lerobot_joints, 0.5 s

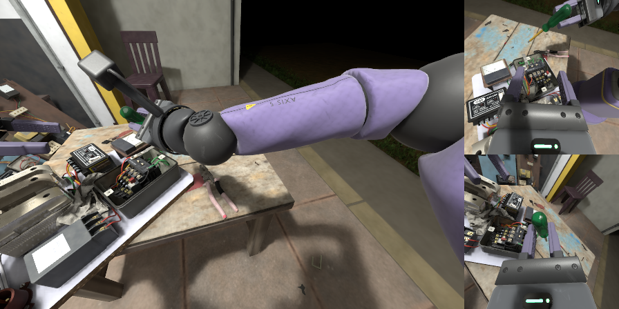R joints 135 17 -106 109 15 -36 67, 488 142 790, 63 75 -19, 70 -45 56, 20. L joints 73 64 -11 69 125 -95 120, 465 298 777, 35 -87 -34, -93 -37 0, 55. Torso joints 16. Camera 224 -4 935, 73 -6 -68, -8 -100 0
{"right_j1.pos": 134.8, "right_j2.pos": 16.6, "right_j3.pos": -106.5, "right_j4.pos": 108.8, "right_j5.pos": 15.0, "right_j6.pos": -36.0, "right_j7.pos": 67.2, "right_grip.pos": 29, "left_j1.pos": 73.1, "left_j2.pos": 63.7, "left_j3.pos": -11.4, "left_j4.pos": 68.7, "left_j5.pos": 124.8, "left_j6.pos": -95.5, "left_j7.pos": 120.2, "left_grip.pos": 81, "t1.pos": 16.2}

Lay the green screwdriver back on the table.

{"right_j1.pos": 122.8, "right_j2.pos": 31.7, "right_j3.pos": -107.1, "right_j4.pos": 114.7, "right_j5.pos": -14.7, "right_j6.pos": -25.8, "right_j7.pos": 58.5, "right_grip.pos": 1, "left_j1.pos": 73.1, "left_j2.pos": 63.7, "left_j3.pos": -11.4, "left_j4.pos": 68.7, "left_j5.pos": 124.8, "left_j6.pos": -95.5, "left_j7.pos": 120.2, "left_grip.pos": 81, "t1.pos": 16.4}
